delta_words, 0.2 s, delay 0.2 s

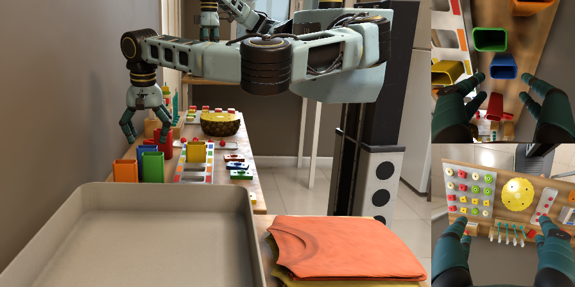R -23 82 1389, 0 100 0, 16 0 -99, 112, tips 19 -66 131, 19 66 131, -19 66 131, -19 -66 131. L -164 257 901, 0 99 17, -100 1 -5, 58, tips 19 37 131, 19 -37 131, -19 -37 131, -19 37 131. Base. Camera 367, 0 29 96, 100 -1 0

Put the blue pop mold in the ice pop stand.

R right 0t500500500i500500500m500500500r500500500 L down 16 away 2 tipaway 0 open 1t500501500i500499500m500499500r500500500 B500500500
